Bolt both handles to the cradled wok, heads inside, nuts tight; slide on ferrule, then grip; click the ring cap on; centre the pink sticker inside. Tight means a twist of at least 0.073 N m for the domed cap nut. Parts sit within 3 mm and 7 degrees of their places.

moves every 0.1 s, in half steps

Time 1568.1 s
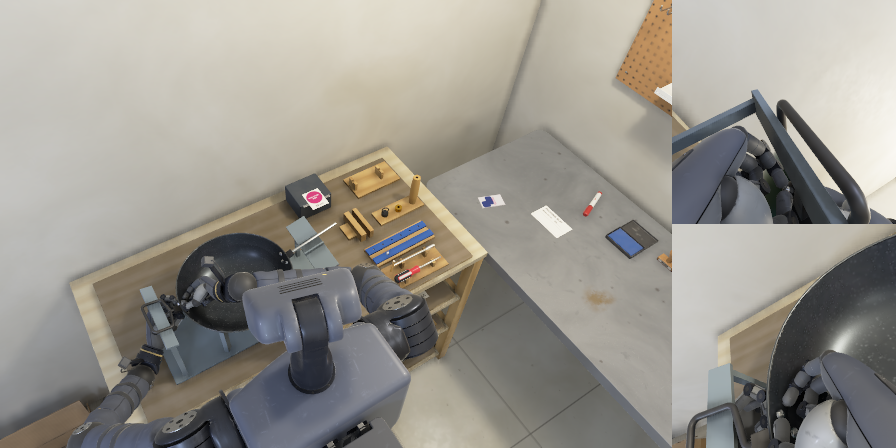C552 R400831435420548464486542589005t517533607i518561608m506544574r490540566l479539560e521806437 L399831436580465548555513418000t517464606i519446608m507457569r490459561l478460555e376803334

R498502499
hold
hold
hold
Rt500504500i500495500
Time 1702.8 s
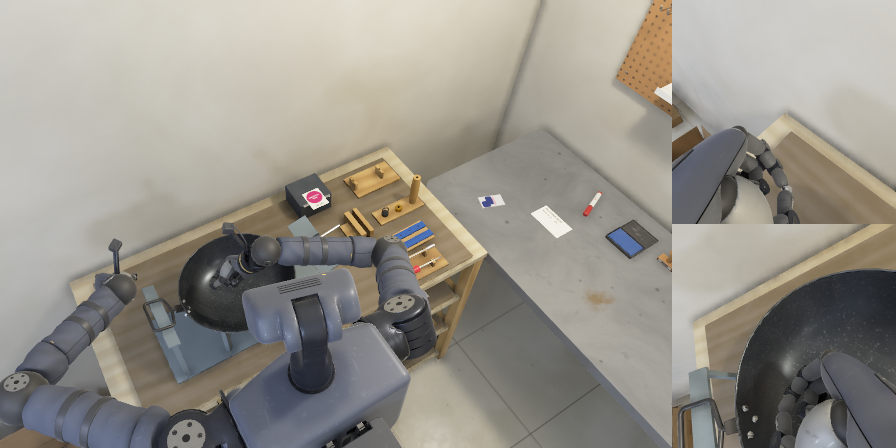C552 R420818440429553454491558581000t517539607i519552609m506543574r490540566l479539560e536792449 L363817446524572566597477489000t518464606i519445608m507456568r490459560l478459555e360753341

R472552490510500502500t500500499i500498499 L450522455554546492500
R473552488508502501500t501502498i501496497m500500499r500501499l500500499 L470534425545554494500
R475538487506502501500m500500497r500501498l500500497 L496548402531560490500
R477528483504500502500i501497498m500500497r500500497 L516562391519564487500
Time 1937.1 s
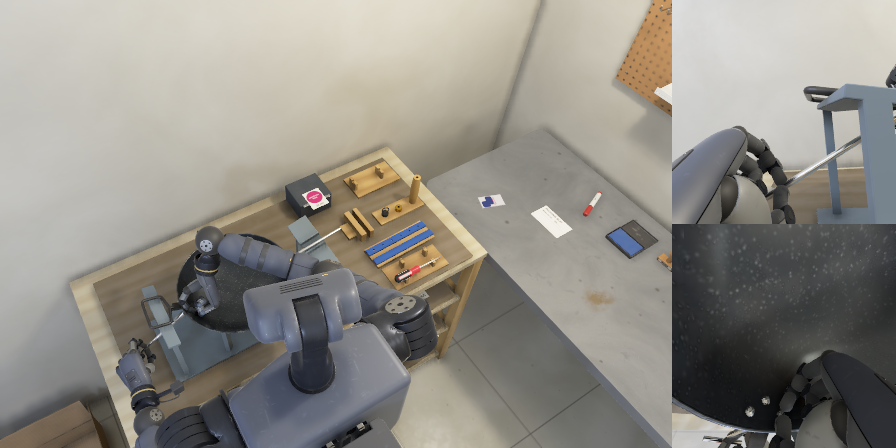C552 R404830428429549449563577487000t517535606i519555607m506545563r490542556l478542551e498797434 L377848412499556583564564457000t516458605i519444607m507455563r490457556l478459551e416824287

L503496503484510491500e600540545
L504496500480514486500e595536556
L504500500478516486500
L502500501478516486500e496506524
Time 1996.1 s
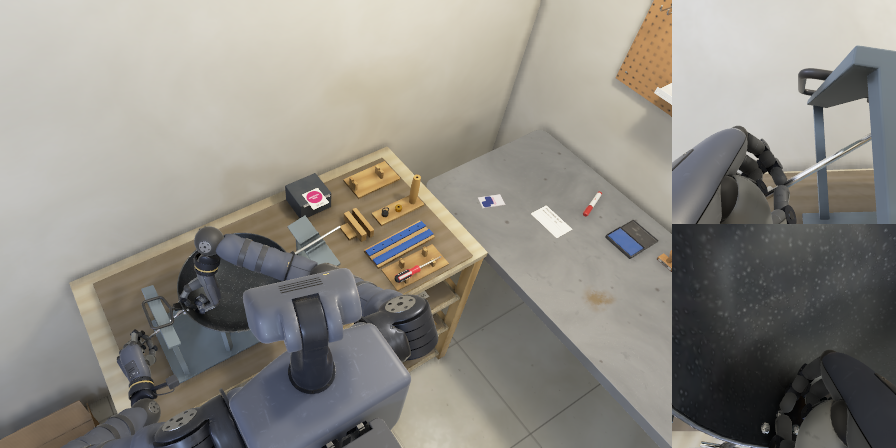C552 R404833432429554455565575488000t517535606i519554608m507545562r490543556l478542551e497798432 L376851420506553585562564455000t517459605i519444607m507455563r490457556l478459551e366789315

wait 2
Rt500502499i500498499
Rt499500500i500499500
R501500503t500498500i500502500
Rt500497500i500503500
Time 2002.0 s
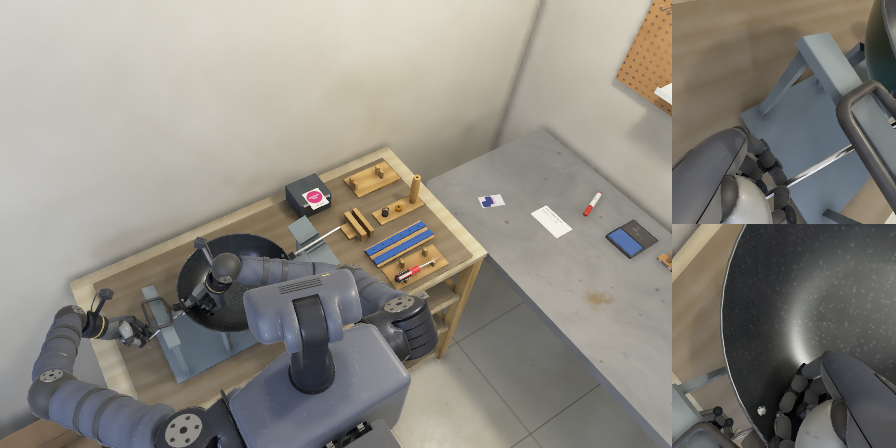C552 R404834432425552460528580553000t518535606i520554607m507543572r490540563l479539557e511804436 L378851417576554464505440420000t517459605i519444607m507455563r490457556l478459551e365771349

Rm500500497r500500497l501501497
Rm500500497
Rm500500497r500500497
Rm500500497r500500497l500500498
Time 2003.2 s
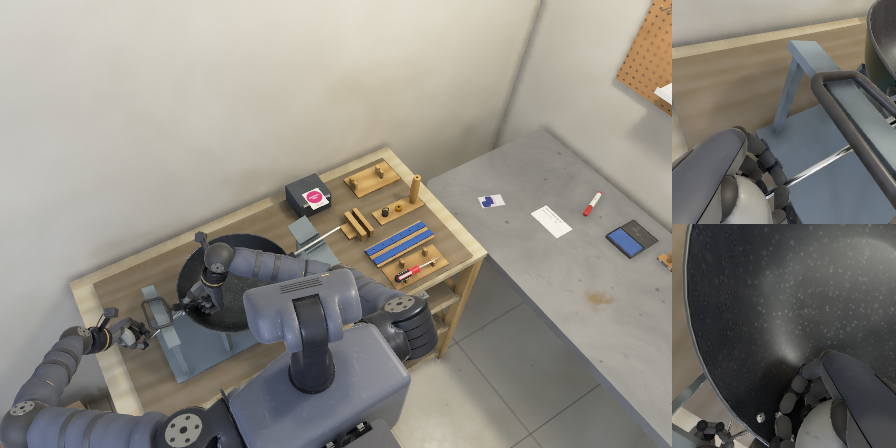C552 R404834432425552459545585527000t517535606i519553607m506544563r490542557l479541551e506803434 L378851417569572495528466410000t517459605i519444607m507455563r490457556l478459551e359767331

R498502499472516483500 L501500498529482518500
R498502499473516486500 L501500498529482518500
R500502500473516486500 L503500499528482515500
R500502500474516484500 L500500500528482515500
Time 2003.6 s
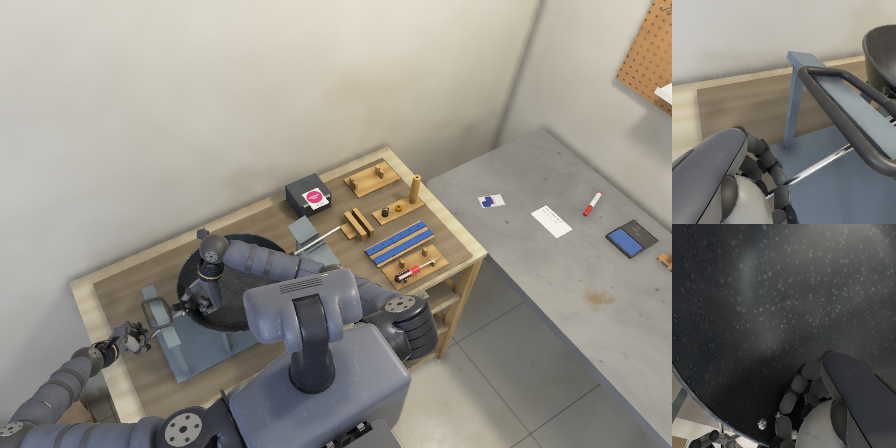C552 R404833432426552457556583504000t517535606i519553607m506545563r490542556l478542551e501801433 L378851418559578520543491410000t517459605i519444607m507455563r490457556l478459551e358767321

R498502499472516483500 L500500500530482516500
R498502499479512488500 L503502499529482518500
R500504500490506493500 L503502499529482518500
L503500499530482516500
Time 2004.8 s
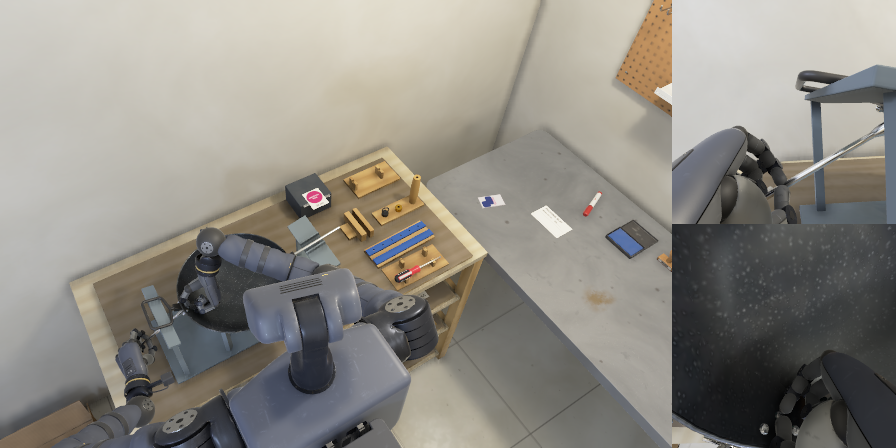C552 R404833432427552456563577487000t517535606i519553607m506545563r490543556l478542551e498799432 L377851420510556582563561451000t517459605i519444607m507455563r490457556l478459551e365787315

hold
hold
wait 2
R499502502t501503498i500499500
Rt500500499i500499500
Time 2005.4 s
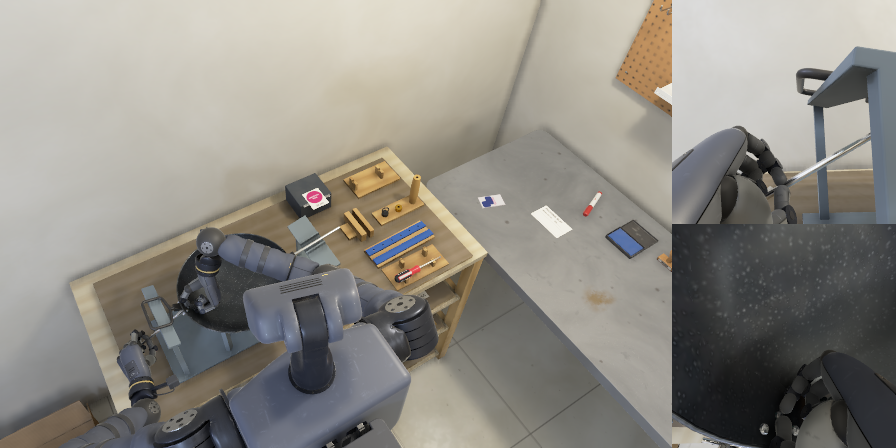C552 R404833432427552456563577487000t517535606i519553607m506545563r490543556l478542551e498799432 L377851420507553585562564455000t517459605i519444607m507455563r490457556l478459551e366789316

R501500503t500498500i500502500 L499500502489508495500
R501500503502500501500t500497500i500503500 L499500502477514487500
R501500503510494507500t500497500i499505500 L497498501472516485500
R502500501521488512500t501500500i499506500m500499505r500500503l500499501 L498498499472516485500
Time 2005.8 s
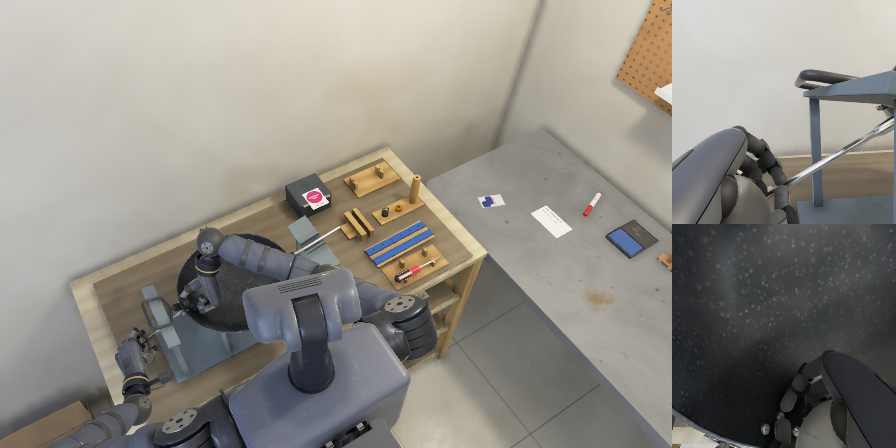C552 R404833432427552456561578491003t516532606i519556607m506545563r490543556l478542551e498800432 L377851420518562576563553442000t517459605i519444607m507455563r490457556l478459551e363783313

R502500501525484513500i499504501m500500506r500500504l500498505 L498498499472518485500
R502500501527484514500i500503501m500500506r500499504l500499504e523504513 L500498500472518485500e487462501
R502500501526484516500i500501501m500501504r500497504l500499503 L499498502472516485500
R500500500526484516500m500500502r500498505l501498503 L497498501472516485500
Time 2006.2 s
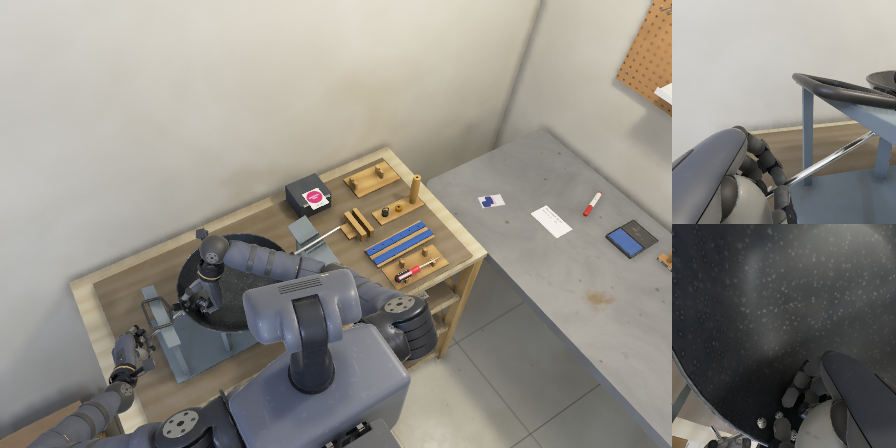C552 R404833432426553457552584514004t517533606i518560608m507545570r490542561l478540555e503801434 L377851419534574559559532426000t517459605i519444607m507455563r490457556l478459551e360776313

R502500501527484514500m500500502r500498503l501498503 L500500500472518485500
R502500501527484514500m500500502r500500502 L500500500472518485500
R500502500527484514500r500500502l500500502 L499500502472518485500
R499502502525486513500m500500502 L499498502472518485500
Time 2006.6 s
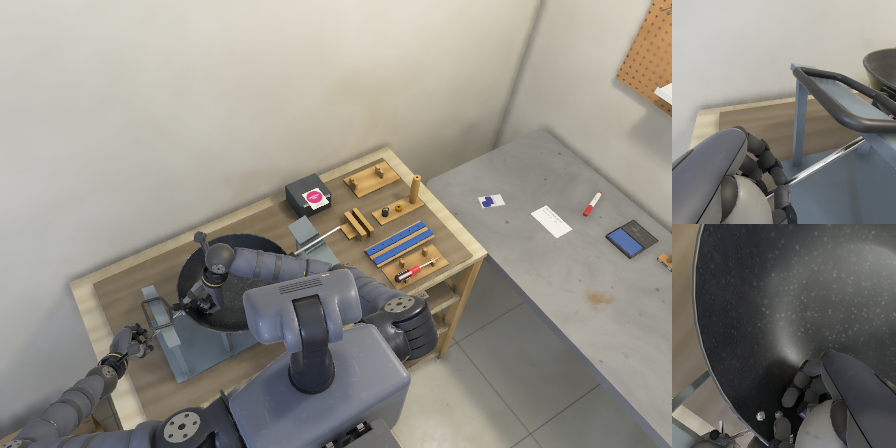C552 R404833432426553459540584536004t517533606i518560608m507545572r490540565l479538558e508803435 L378852419550579537551508414000t517459605i519444607m507455563r490457556l478459551e359770316

R501502503524486515500l500501501 L499500502472516485500
R502500501524486515500m500499501l500501501 L499500502472516485500
R503500499516490509500m500499501 L499500502472518485500
L497500501472518485500
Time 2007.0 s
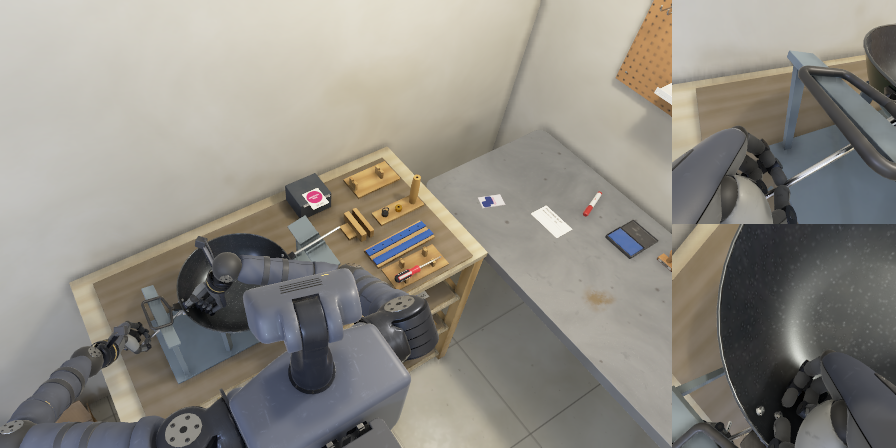C552 R404834433425552460528580553004t517533606i518560608m507544574r490540566l478539559e512804436 L378852418562577513539484409000t517459605i519444607m507455563r490457556l478459551e358766324

L497500501472518485500
L497500501472518485500
L500500500472516485500
R500500500 L500500500472516485500
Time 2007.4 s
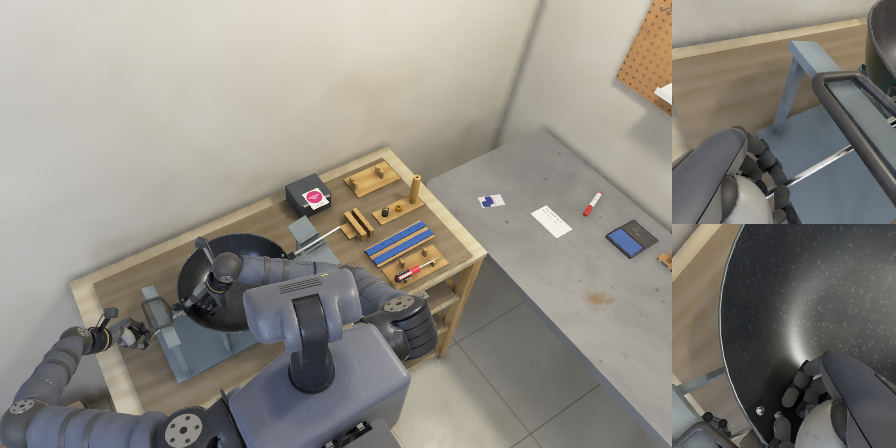C552 R404834433425552460527580553004t517533606i518560608m507544574r490540566l478539560e512804436 L378851417571570489524461411000t517459605i519444607m507455563r490457556l478459551e359767334

R498500499 L499500502472518485500
R496502498 L499500502473516486500
L502500501484510491500
hold
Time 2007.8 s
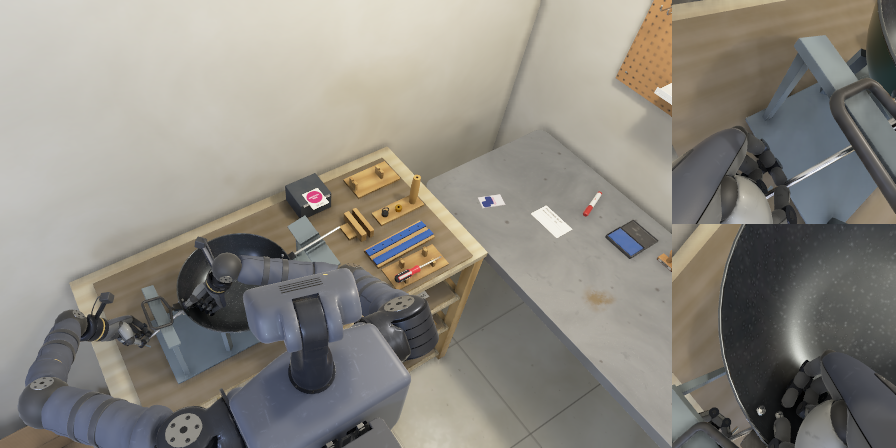C552 R404834433425552460528580553003t517533606i518560607m507544574r490540566l478539560e512804436 L378851417575559470510445417000t517459605i519444607m507455563r490457556l478459551e363770345

hold
L500498500500500500500
R498500499i499501500 L500500500
Ri499501501 L500500500
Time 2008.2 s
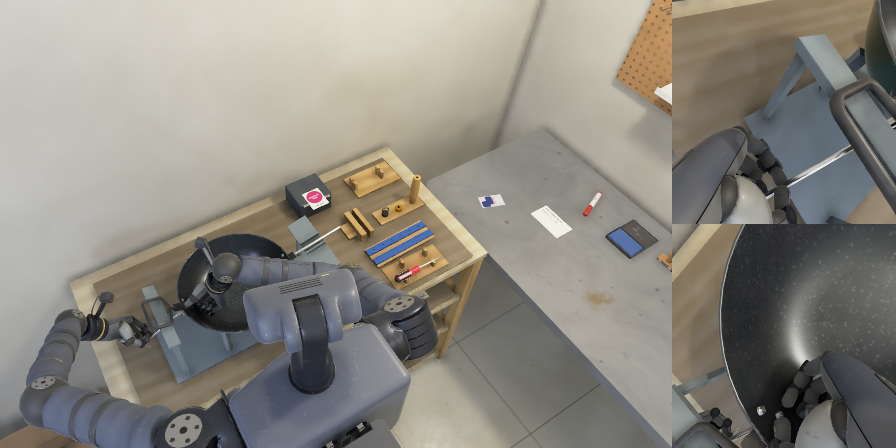C552 R404834433425552460528580553003t517533606i518560607m507544574r490540566l478539560e512804436 L378851417575558470510444417000t517459605i519444607m507455563r490457556l478459551e363770345

R496500498501500498500
Ri499502501
Rt500500501
hold
hold
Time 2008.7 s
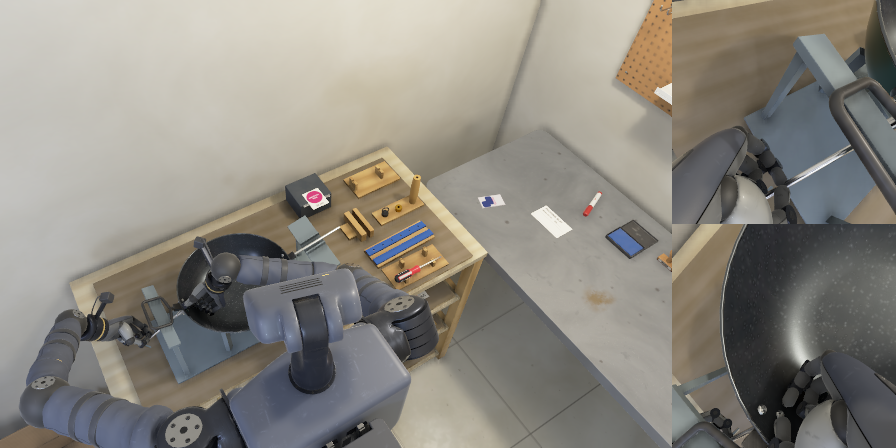C552 R404834433425553460528580553003t517534606i518561608m507544574r490540566l478539560e511804436 L378851417575558470510444417000t517459605i519444607m507455563r490457556l478459551e363770345

Rt500504500i500496500
hold
Ri500495500
R499504497t500498500i500495500
hold
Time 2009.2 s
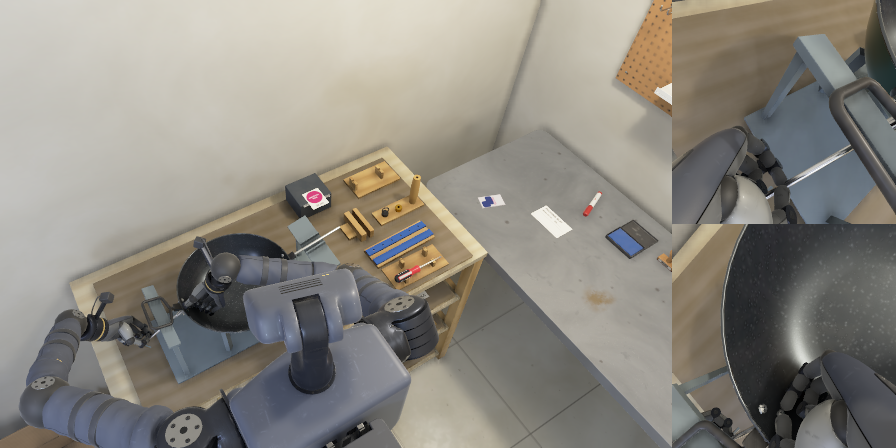C552 R404833432425553460528580553000t517536606i519556608m507544574r490540566l478539560e511804436 L378851417575558470510444417000t517459605i519444607m507455563r490457556l478459551e363770345

R498504499i500495500
Rt500501499i500500499
Rt501505498i501498498m500500497r500500497l501501498
Ri500499498
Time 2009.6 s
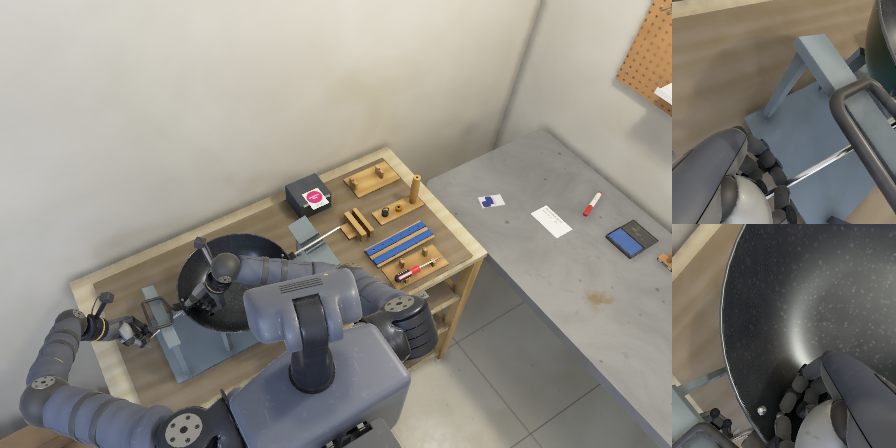C552 R404834433425553460528580553000t518535605i519554607m507544573r490540565l479539559e511804436 L378851417575558470510444417000t517459605i519444607m507455563r490457556l478459551e363770345

Ri500497499m500500497r500500497l501500497
Rt500504499m500500497r500500497l500500498
Rm500500497r500500497l500500498
Rm500500497r500500497l500500498
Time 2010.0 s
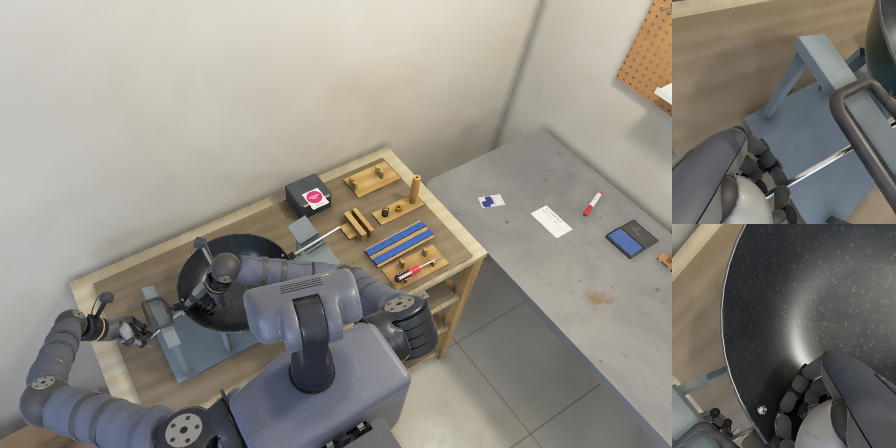C552 R404834433425553460528580553000t518535606i519554607m507544569r490540561l479540556e511804436 L378851417575558470510444417000t517459605i519444607m507455563r490457556l478459551e363770345

hold
Rm500500497r500501497l500501498
Rm500500497l500501498
Rm500501498
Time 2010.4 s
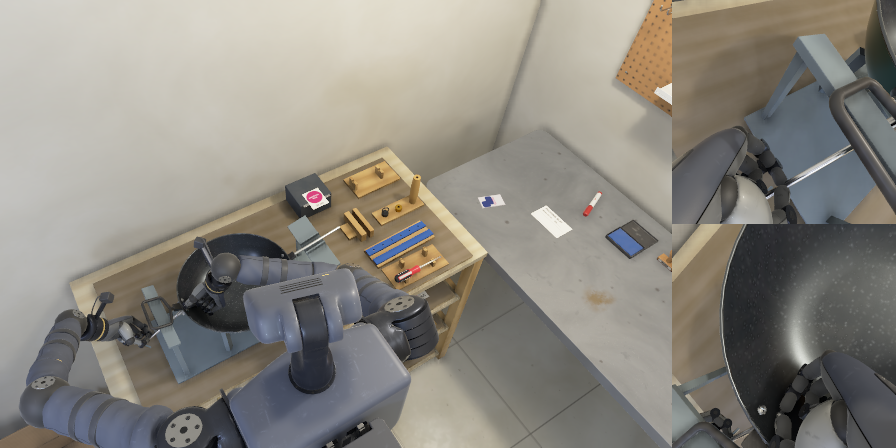C552 R404834433425553460528580553000t517535606i519554607m507544566r490541558l479541553e511804436 L378851417575558470510444417000t517459605i519444607m507455563r490457556l478459551e363770345

Rr499501500
hold
hold
R497502497490508493500 L500500500512492508500
R497502497480514486500 L501500498525486513500
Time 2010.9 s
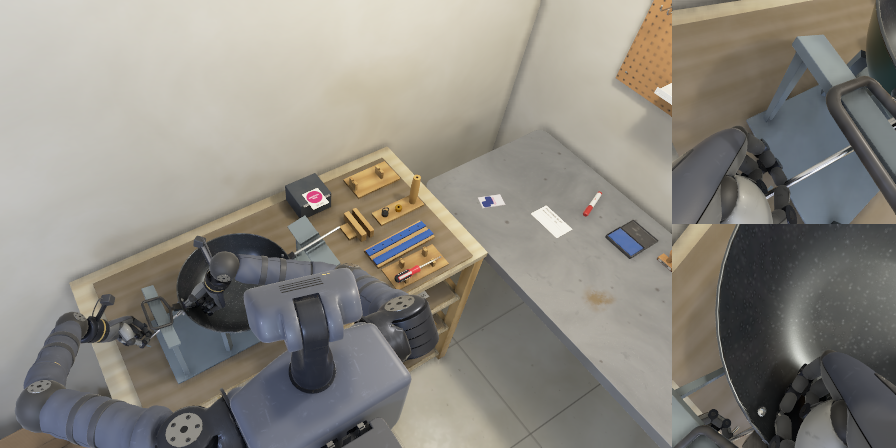C552 R404834433425553461533581548000t517535606i519554607m507545565r490542558l478541553e510804435 L378851417574563476515450415000t517459605i519444607m507455563r490457556l478459551e362769343

R497502497474516484500e477490498 L499498497530484516500
R497502497473516486500t501506497i501496498 L501500498529482518500
R498502499473516486500 L501500498528482517500
R498502499472516485500t502507497i501495498m500500499r500501499l500501499 L501498498528482515500
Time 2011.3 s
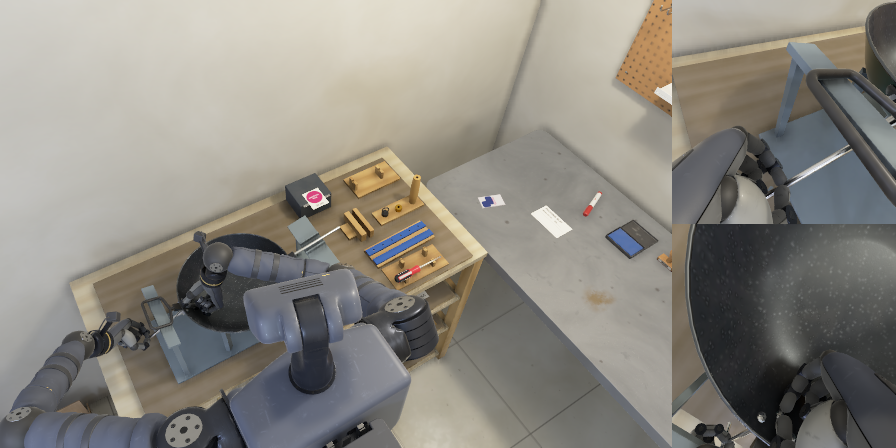C552 R404834432426554459546584527000t517535606i519553607m507545565r490542558l478541553e506802435 L378851418567574500531472409000t517459605i519444607m507455563r490457556l478459551e359767329

R499502497472516483500 L501498498530482516500
R498502499474516484500 L503500499530482516500
R496502498473516486500 L503502499528482517500
R496502498472516485500m500500499r500501499l500500499 L501502498528482517500
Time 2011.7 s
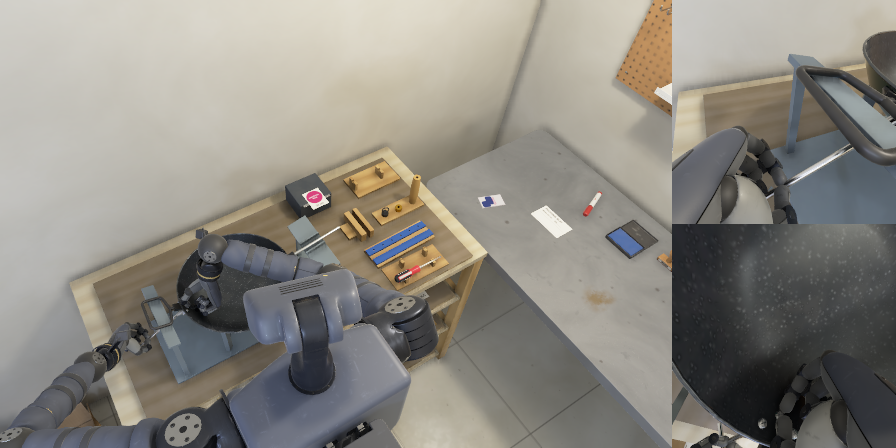C552 R404833432427553457557582504000t517536605i520552606m507545564r490543557l478542552e501801433 L378851418556579526546496411000t517459605i519444607m507455563r490457556l478459551e358767320

R498502499472516485500 L500500500530482516500
R498504499476514485500t501502500i500500501r500500499 L503502499530482516500e506524472
R500506500484510491500m500500502r500499501l501499501 L503502499528482517500
R500506500m500500503r500499502l501499502 L502500501526484516500
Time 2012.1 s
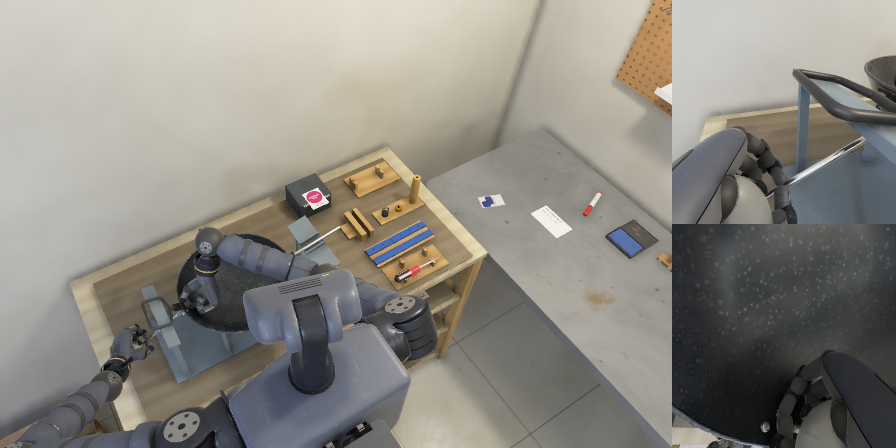C552 R404833432427553456563577488000t517537605i520550606m507545564r490542557l478541552e497799432 L378851419541577549556521420000t517459605i519444607m507455563r490457556l478459551e359771315

Rr500499503l501499503 L502500501517490510500
Rm500499502
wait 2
Ri499502501m499500501r500500501
R500504500t501499501i499506502m499500504r500499503l500500502
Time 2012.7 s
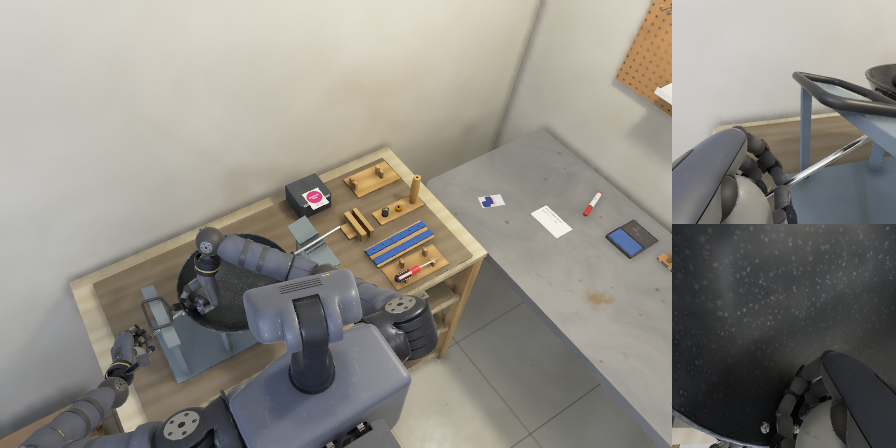C552 R404833432427553456563577488000t517537605i520550606m507544567r490542560l479540554e497799432 L377851419537575554558527423000t517459605i519444607m507455563r490457556l478459551e360773313

R502504501t501496501i498510502m500500505r500499505l500500503
Ri499510502m500500505l500500503 L499500502
R503500499t501496501i499507501r500499503 L499500502
R503496497t500498501m500500502r500500502l500500502
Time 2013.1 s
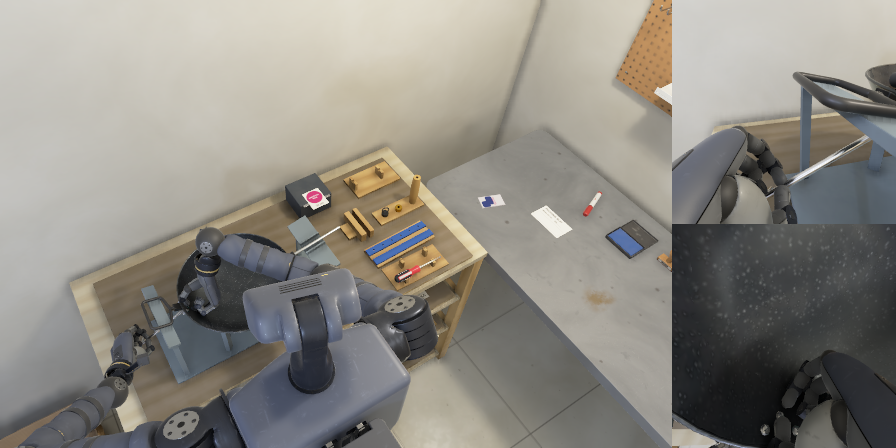C552 R404833432428553456563576488004t518533606i518560607m506543573r490541565l478540557e497799432 L377851419538575554558527423000t517459605i519444607m507455563r490457556l478459551e360773313

Ri499503501r500500501
Ri500501500m500500501
Ri500499500l501499501
Ri500499500
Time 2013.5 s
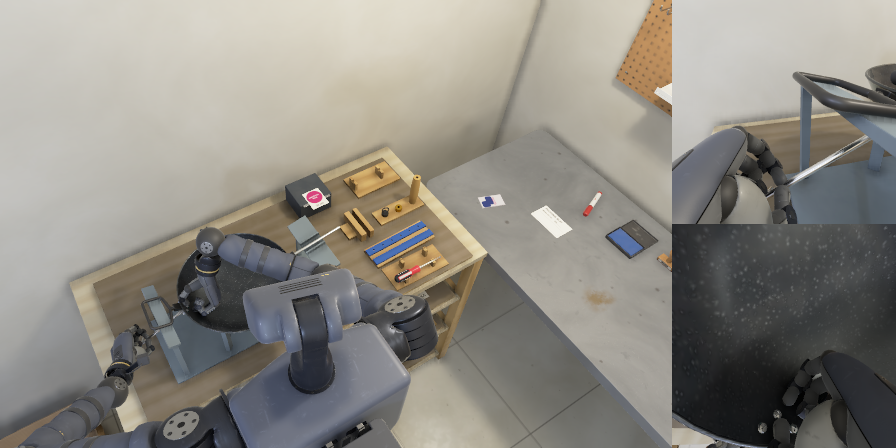C552 R404833431427553456563576487006t518532607i518562608m506543574r490540566l478540559e498799432 L377851419538575554558527423000t517459605i519444607m507455563r490457556l478459551e360773313

hold
hold
hold
hold
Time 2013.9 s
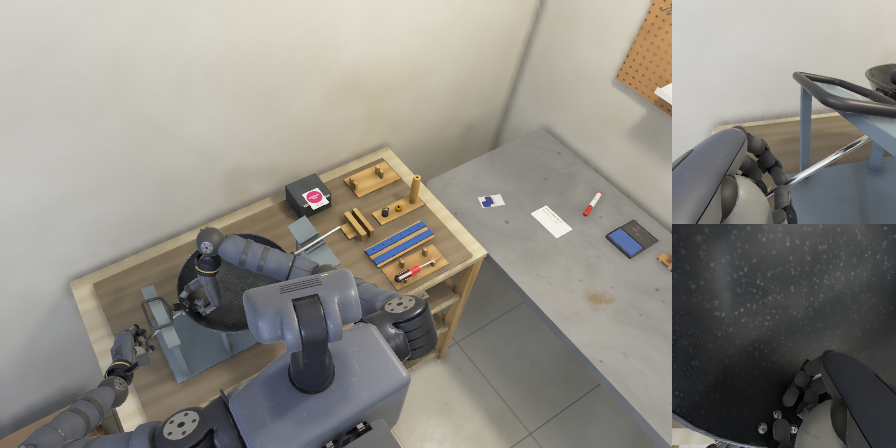C552 R404833432427553456563576487006t518532607i518562608m506543574r490540566l479539560e498799432 L377851419538575554558527423000t517459605i519444607m507455563r490457556l478459551e360773314

L500500500512492508500
L501502498524484515500
L503502497530482516500
L503500499530482516500
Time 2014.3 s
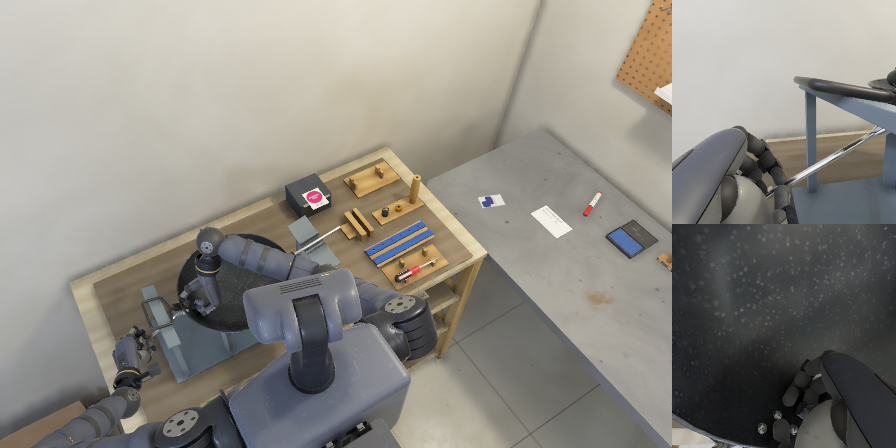C552 R404833432427553456563576487006t518532607i518562608m506543574r490540566l479539560e498799432 L377851419524567570562545435000t517459605i519444607m507455563r490457556l478459551e361778313

L502502501529482518500
L502502501529482518500
L503502499528482515500
L503502499528482515500
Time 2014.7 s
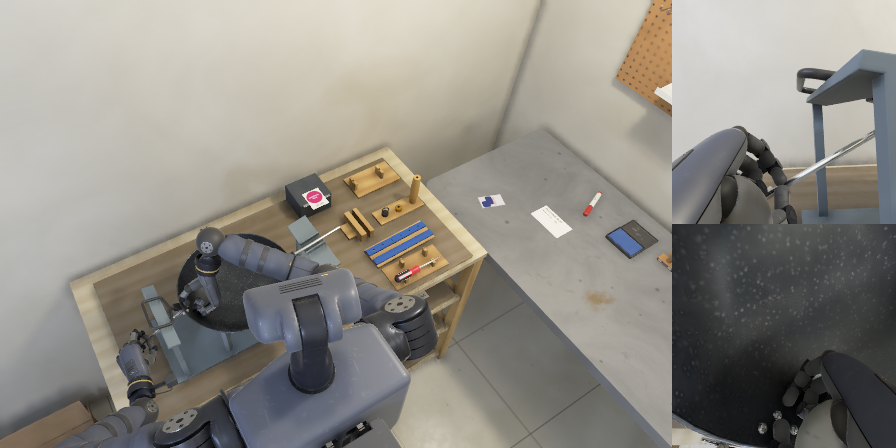C552 R404833432427553456563576487006t518532607i518562608m506543574r490540566l479539560e498799432 L377851420506553585562564456000t517459605i519444607m507455563r490457556l478459551e365787316

L502500501529482518500
L502502501528482517500
L502500501517490510500
hold
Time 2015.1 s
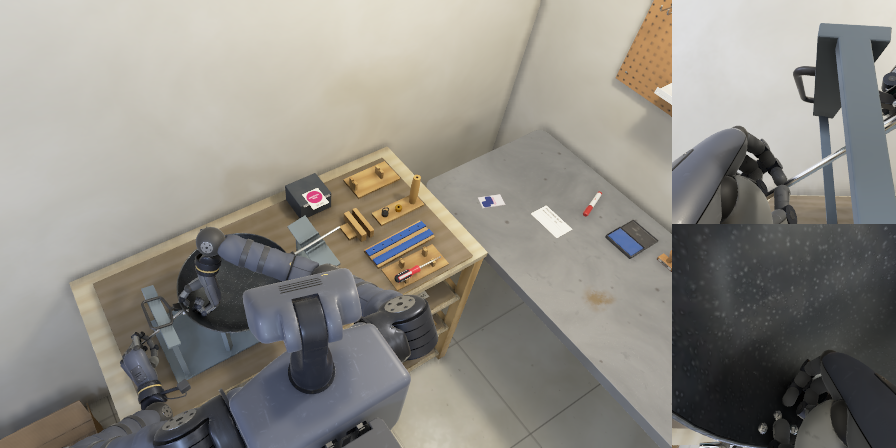C552 R404833432428553456563576487006t518532607i518562608m506543574r490540566l479539560e498799432 L376851420493538592559576473000t517459605i519444607m507455563r490457556l478459551e370796320

hold
hold
R499502502t500502499i500498499
R498502504t501505498i501496498m500500498r500500498l500500498 L502500501498500499500
Rt501507497i501493497m500500497r500500497 L502498501487506494500
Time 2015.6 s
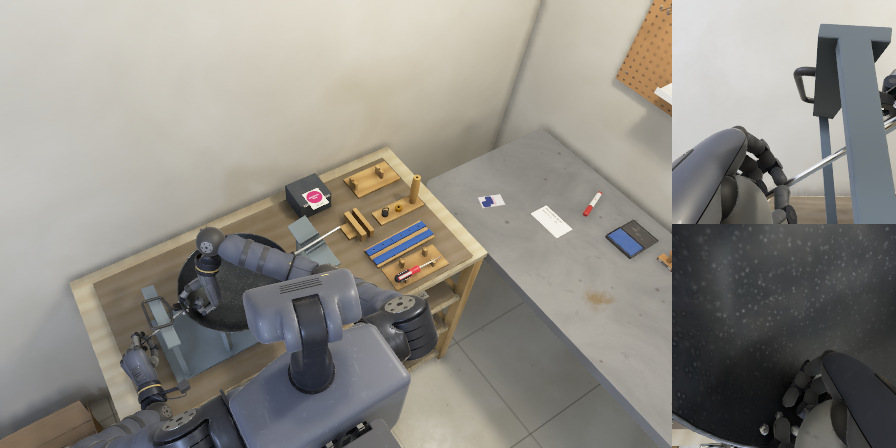C552 R404833432428553456563576487003t518534606i518560607m506543574r490540565l479539559e497799432 L376851420494539592559575472000t517459605i519444607m507455563r490457556l478459551e369796320

R500500500502498501500t500500501i500501501m500500501r500500501l500500501 L500498500477514487500
R502500501511492505500t499498501r500500502 L500498500472518485500
R502500501516490509500t499497502 L500498500475514487500
hold
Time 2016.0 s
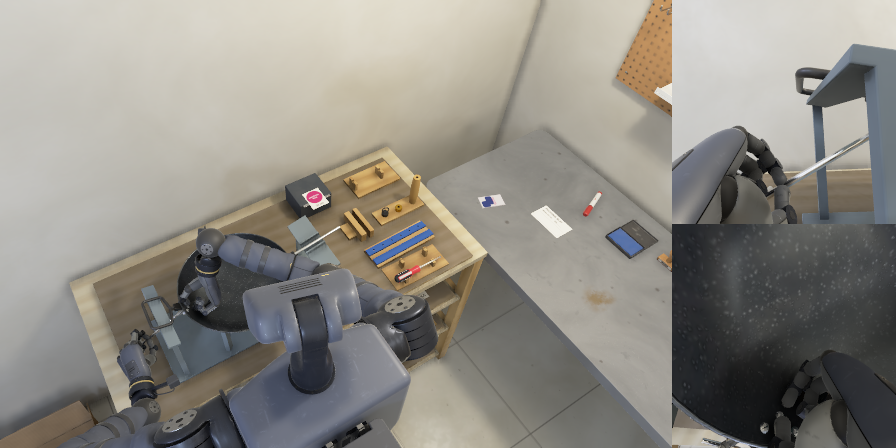C552 R404833432428553456561579495003t517534606i518561608m506543574r490540566l479539560e499800433 L377851420508554584562563453000t517459605i519444607m507455563r490457556l478459551e365788316

L500498500496502498500
hold
hold
R500500500528482515500 L497498501475514487500
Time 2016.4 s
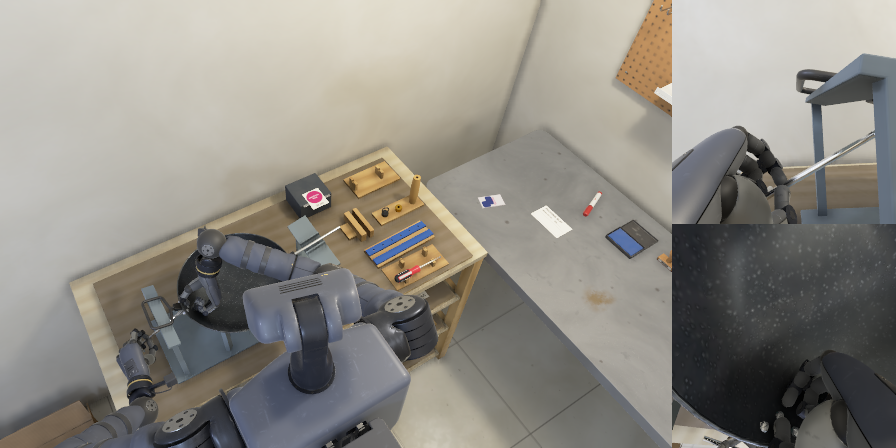C552 R404833432427553456560580496004t517533607i518561608m506543574r490540566l479539560e499800433 L377851420509555583562562452000t517459605i519444607m507455563r490457556l478459551e365787315

R498502499558466533500t501500500 L497496503451530473500
R499502497568458539500 L496492500440536467500
R499502497563460535500 L498494499439538466500
R499502497538476522500 L497496501440538467500
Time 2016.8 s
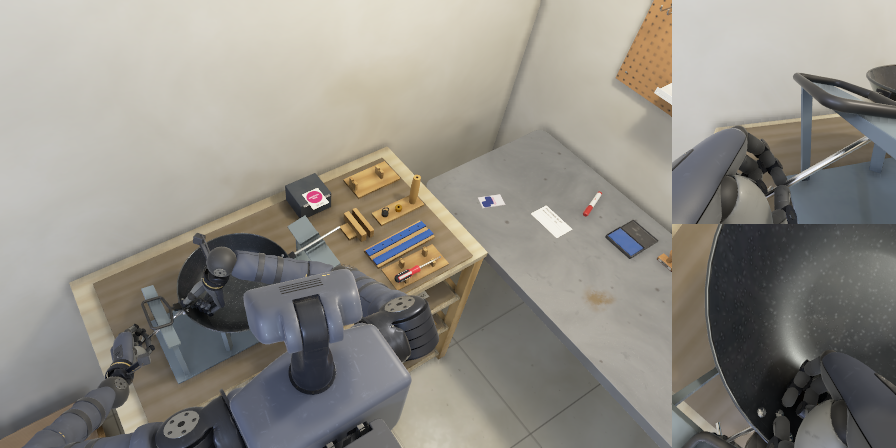C552 R404833432426553460533582547003t518534606i518561608m506543574r490540566l479539560e509804435 L377851419541577549556522420000t517459605i519444607m507455563r490457556l478459551e360773313

R498502499514492508500t499499500 L498498504440538467500
L498498505439536466500
L498500505438536468500e506488593
L500502504440536468500
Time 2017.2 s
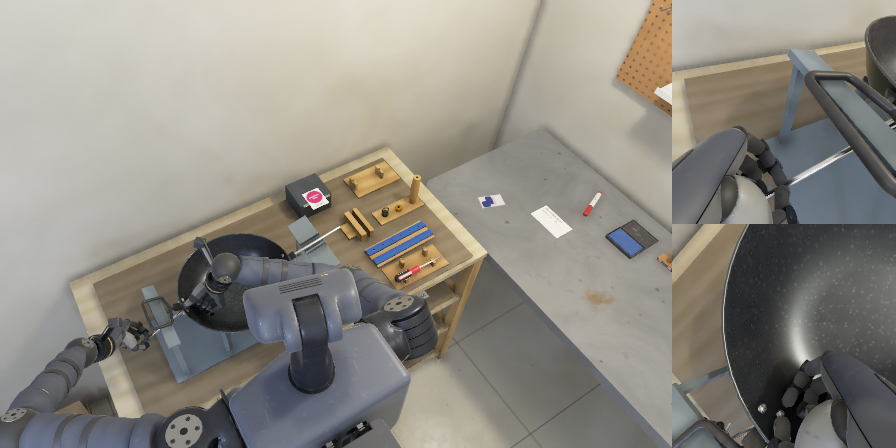C552 R404833432425553460528579554003t518533606i518560608m506543574r490540566l479539560e511805435 L378851418568574500531471409000t517459605i519444607m507455563r490457556l478459551e358765330

Ri499500500 L503506503443534470500
Rt499499501 L503502503463522481500
L504502502485510493500
hold
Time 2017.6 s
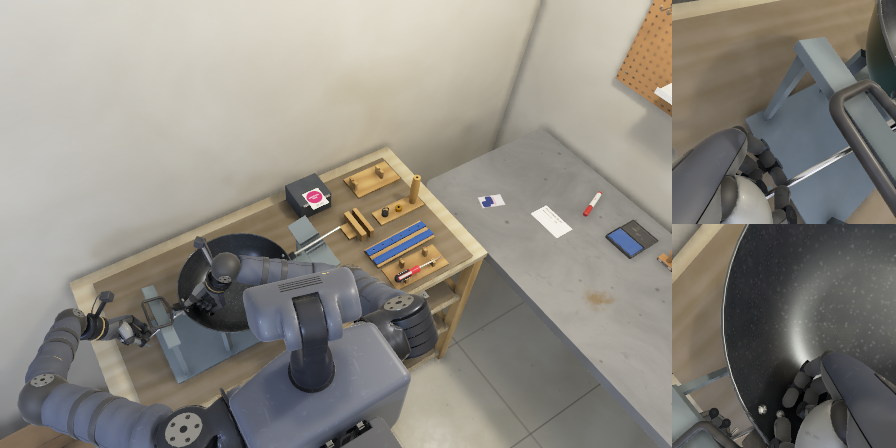C552 R404834433425553460528580554003t517533606i518560607m506543574r490540566l479539560e511804435 L378850417575559470510444418000t517459605i519444607m507455563r490457556l478459551e363768346

L503502499500500500500
hold
hold
Rt500502501i500497501
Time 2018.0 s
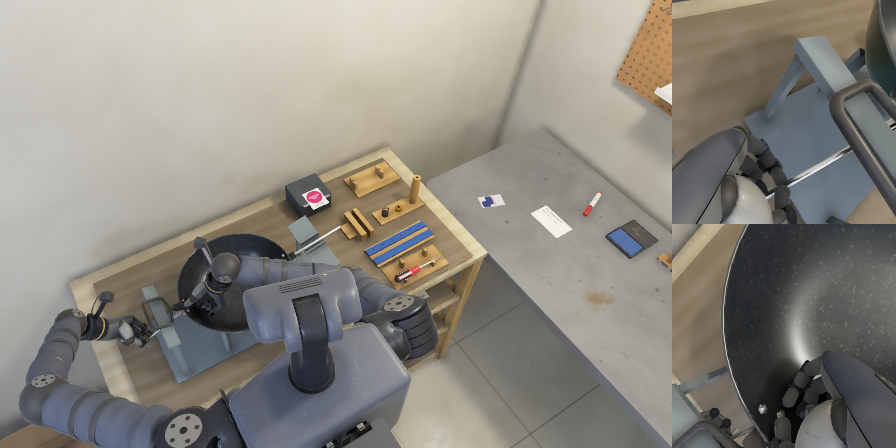C552 R404833433425553460528580554003t517533606i518560607m506543574r490540566l479539560e511805435 L378850417575559470510444418000t517459605i519444607m507455563r490457556l478459551e363769346

R497502497t500504501i500496501
Ri500495500
Rt500503500i500495500
Rt500497500i501495500
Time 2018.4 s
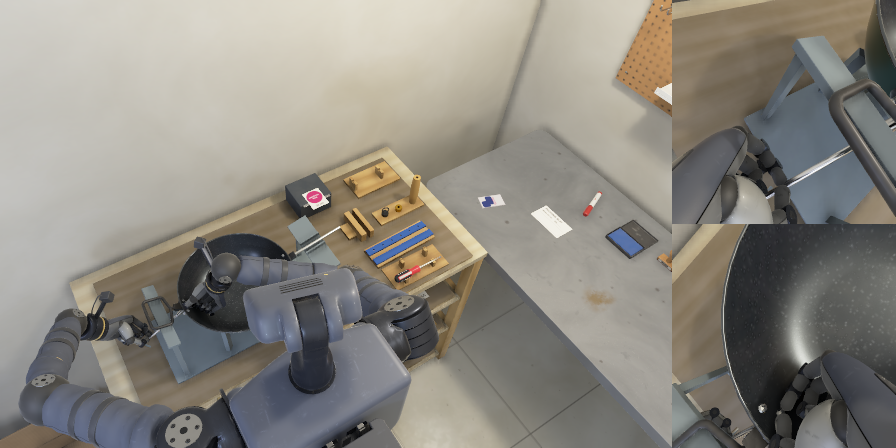C552 R404833432425553461528580554000t517537606i519556608m506543574r490540566l479539560e511805435 L378850417575559470510444418000t517459605i519444607m507455563r490457556l478459551e363769346

Rt500498499i500499499 L502502501
Rt501502498i501497498m500500498r500500498l500500498
Rt500504498m500500497r500500497l501500497
Ri501497498m500500497
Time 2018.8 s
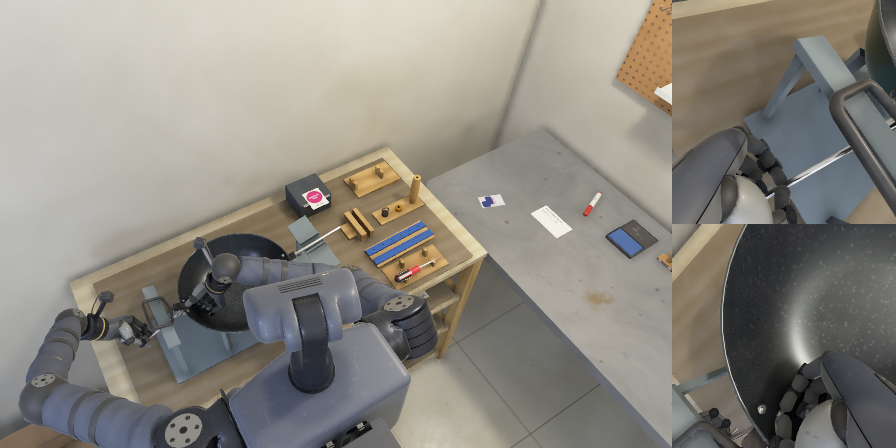C552 R404834432425553461528580554000t518536605i519555607m506543573r490540565l479539558e511805435 L378850417575558470510444418000t517459605i519444607m507455563r490457556l478459551e363769346

R496500498i500496498m500500497r500500497l501500497
Rm500500497r500500497
Rm500500497l500500498
Rt501504499m500500497r500500497l500500498
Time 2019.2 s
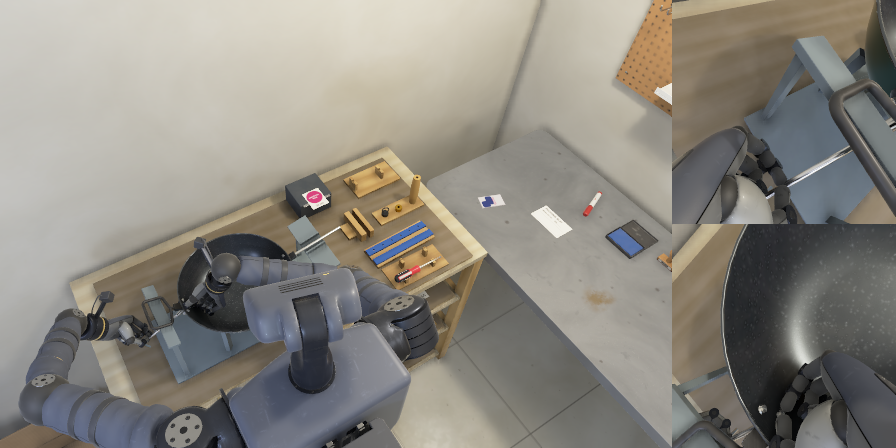C552 R404834432425553461528580554000t517536605i519555607m507544569r490540561l479539555e511805435 L378850417575559470510444418000t517459605i519444607m507455563r490457556l478459551e363769346

hold
Rm500500497r500501497l500501498
Ri501495498m500500497l500501498
Rt501506497i501493497m500500497
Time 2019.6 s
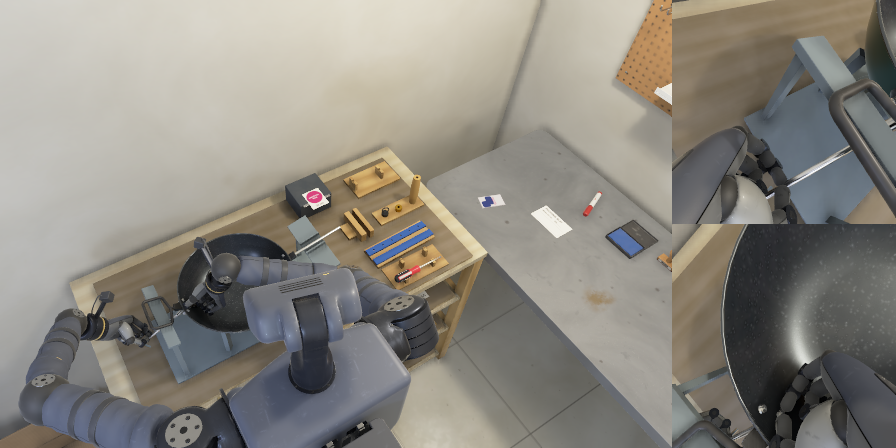C552 R404834432425553461528580554000t517536605i519555607m507544565r490541558l479540553e511805435 L378850417575559470510444418000t517459605i519444607m507455563r490457556l478459551e363769346

Rt501507497m500501498r499501498l500501499
Rl500501499
Rm500501499r500501499
Rr500502499l500501499 Lt504479487
hold
R496500498498502499500 L502502501502500501500
R497500497490506493500 L503502499512494508500
